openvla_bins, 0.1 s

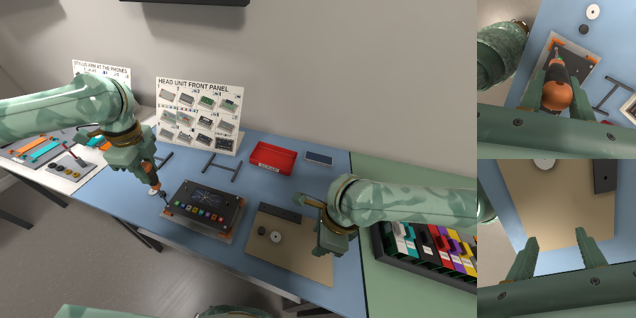R 209 216 452, 0 70 72, 35 -67 65, 52. L -238 39 454, 0 69 72, 12 -72 69, 31. Base. Camera 572, 0 -69 -72

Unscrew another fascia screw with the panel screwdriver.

128 128 128 128 128 128 120 128 128 128 129 159 160 0 128 128 128
